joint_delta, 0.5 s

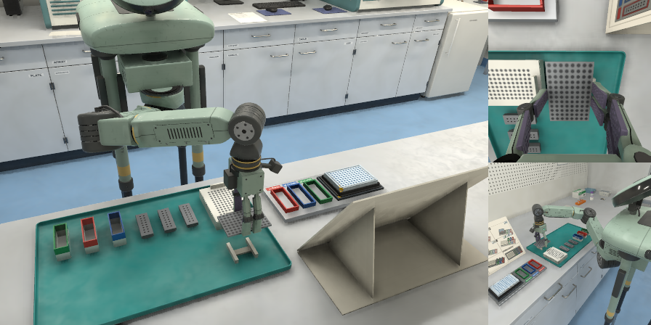R joints 42 109 -77 94 -70 101 -34, 723 74 983, 1 0 -100, 100 0 1, 73. Torso joints 605. Base. Camera 1384 -218 1600, -77 33 -54, 38 92 3

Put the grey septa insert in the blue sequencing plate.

R389535499557547473670487 B500500500
